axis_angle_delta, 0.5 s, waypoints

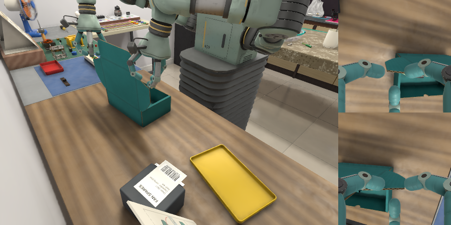R 638 -170 215, 18 20 -96, -31 -92 -24, 33, tips 0 -24 133, 21 12 132, -21 12 132. L 586 148 219, 23 -13 -96, 65 -71 26, 33, tips 0 24 133, 21 -12 133, -21 -12 133. Base. Camera 874 622 512, -50 -63 -60, -79 62 1

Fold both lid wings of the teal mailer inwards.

right position: 0.0 0.0 0.0; gripper: 3.3; thumb: 0.0 0.0 0.0; index: 0.0 0.0 0.0; middle: 0.0 0.0 0.0
left position: 0.5 -0.2 -0.2; rotation: 0.14 -0.09 -0.99 5.2; thumb: 0.0 0.0 0.0; index: 0.0 0.0 0.0; middle: 0.0 0.0 0.0
base: 0.0 0.0 0.0
